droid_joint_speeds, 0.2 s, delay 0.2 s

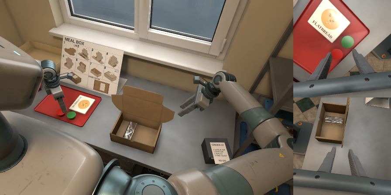R joints 70 49 -77 88 102 -72 -58, 636 -230 221, -4 48 -87, 100 4 -3, 40. L joints 75 62 -105 107 74 -65 11, 514 398 95, 0 0 -100, -61 -79 0, 65. Torso joints 856. Base. Camera -12 -248 968, 65 20 -73, 35 -94 5

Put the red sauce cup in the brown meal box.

[0.00, 0.00, 0.00, 0.00, -0.01, 0.01, 0.00, 0.69, -0.02, 0.01, 0.03, -0.01, 0.00, 0.00, -0.01, 0.49, 0.004, 0.000, 0.000, 0.00]
